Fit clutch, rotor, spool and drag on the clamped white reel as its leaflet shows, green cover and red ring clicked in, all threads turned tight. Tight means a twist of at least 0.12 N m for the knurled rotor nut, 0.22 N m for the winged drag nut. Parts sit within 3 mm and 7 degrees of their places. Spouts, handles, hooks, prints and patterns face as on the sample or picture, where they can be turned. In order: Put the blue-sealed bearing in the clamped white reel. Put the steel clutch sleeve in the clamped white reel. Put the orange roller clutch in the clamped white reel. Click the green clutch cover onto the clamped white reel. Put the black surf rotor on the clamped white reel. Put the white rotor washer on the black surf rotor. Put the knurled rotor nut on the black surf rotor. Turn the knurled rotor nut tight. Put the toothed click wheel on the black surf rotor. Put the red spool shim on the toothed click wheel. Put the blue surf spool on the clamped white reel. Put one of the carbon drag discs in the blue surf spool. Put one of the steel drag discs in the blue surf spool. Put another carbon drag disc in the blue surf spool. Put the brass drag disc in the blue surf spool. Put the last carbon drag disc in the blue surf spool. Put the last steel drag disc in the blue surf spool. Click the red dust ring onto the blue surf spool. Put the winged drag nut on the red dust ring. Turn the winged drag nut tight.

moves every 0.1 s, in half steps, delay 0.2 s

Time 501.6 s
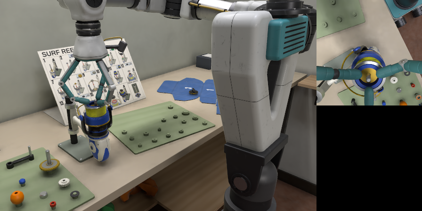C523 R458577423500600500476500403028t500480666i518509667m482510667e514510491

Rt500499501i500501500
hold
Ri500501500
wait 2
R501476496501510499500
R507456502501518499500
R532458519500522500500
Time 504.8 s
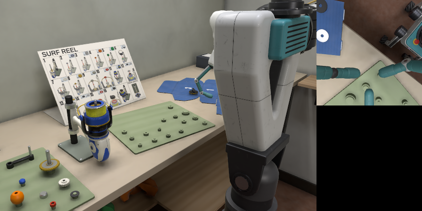C523 R559601491500600500440500420033t500477667i520512667m480511667e646523499

R613534574501510499500
R608534571501512499500
R599536565501514499500
R574536548501516499500
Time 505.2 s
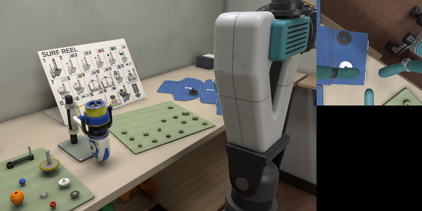C523 R578607505500600500436500423033t500477667i520512667m480511667e663523481

R548534529501516501500
R521524513503512500500
hold
hold
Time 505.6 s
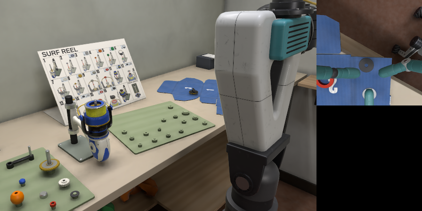C523 R592613514500600499430500429033t500477667i520512667m480511667e668521473

hold
R500498497500500500500
hold
R500508497e501506499
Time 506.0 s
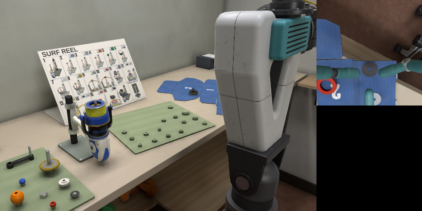C523 R593615515500600500428501431033t500477667i520512667m480511667e668521472

R499526496e499506504
R497538497e493510510
R497542497
R497536497
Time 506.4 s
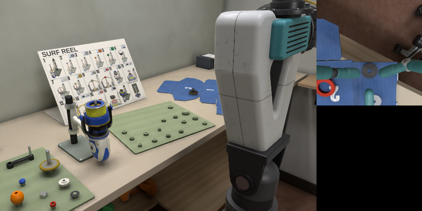C523 R593618515500600500427500431033t500477667i520512667m480511667e668522473

R500526497
R500518497
R500512497
R499508499
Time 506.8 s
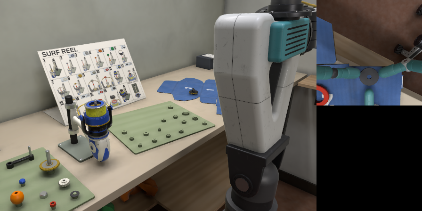C523 R593624515500600500428500431033t500477667i520512667m480511667e667522475

R500504497
Rt500499501
hold
Rt500498502i500500501
hold
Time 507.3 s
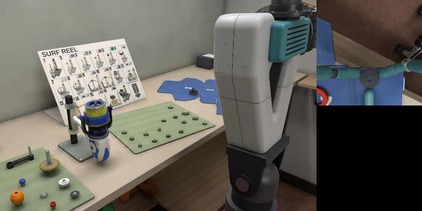C523 R593625515500600501428501431033t500478666i520512667m480511667e667522475

Rt500501502i498499501m502499501
Rt500504501i496498500m504498500
Rm504498500
Rt500500501i499499500m501500500
Rt500502499i495497498m505497498
hold
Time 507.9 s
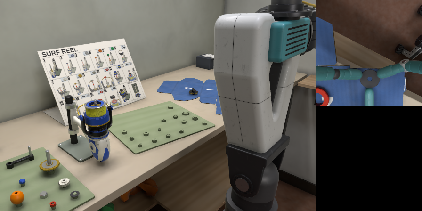C523 R593625515500600501428501431027t500481667i518510667m482510667e667522475

Rt500503499m505497498
Ri495498498
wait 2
R496492501
R491478506
R484462510500498500500m505498498
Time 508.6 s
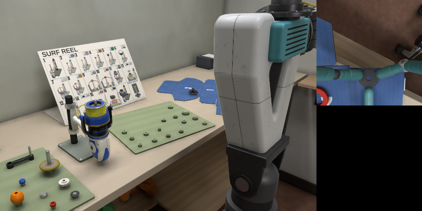C523 R593625515500600500428500431025t500482666i517509667m483509667e667522475

R473448507500494500500t500504498i494497498m506497498
R448444484500488500500i494497497m507497497
R419444456500482500500
R399448433500482500500m506497497
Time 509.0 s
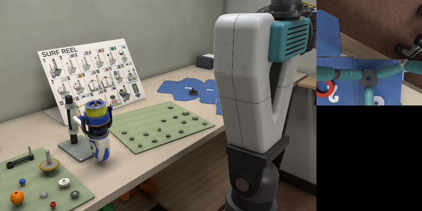C523 R590619516500600500429500430025t500481666i517509667m483509667e666522476

R391452422500482500500i494497497
R388456416500486500500
R388460413500488500500
R387460415500488500500
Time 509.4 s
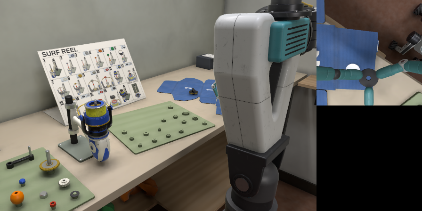C523 R573611506500600501436501423025t500481666i517509667m483509667e660523485

R388460416499488501500i494497498e394506592
R390460415499488501500m505497497e377498589
R390460415500490500500e367494587
R390460415500490500500e352492580
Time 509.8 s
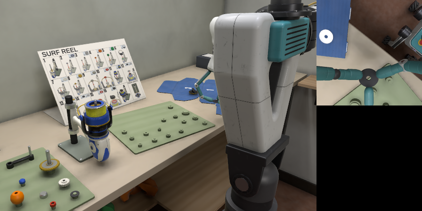C523 R554605492500600501442501419025t500481666i517509667m483509667e644525501

R388458416500488500500e338490568
R388456416499488501500e335486554
R388456416499488501500e332484540
R388458416499488501500e334482527
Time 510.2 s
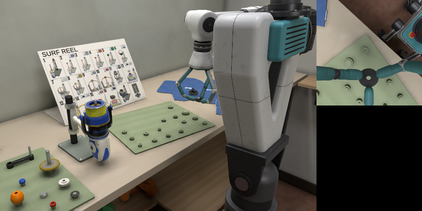C523 R535598479500600501447501415025t500481666i517509667m483509667e618523516

R388458416500488500500e333478514
R388458416500488500500
R388458416500488500500
R388458416499488501500
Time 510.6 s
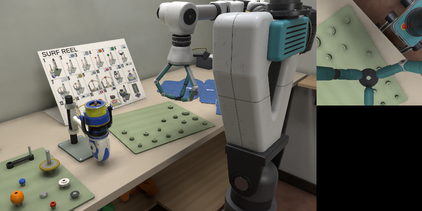C523 R517591465501600501453501412025t500481666i517509667m483509667e587520522

R388458416499488501500
R388458416499488501500
R390458415501488501500
R388458416501488501500e375470440
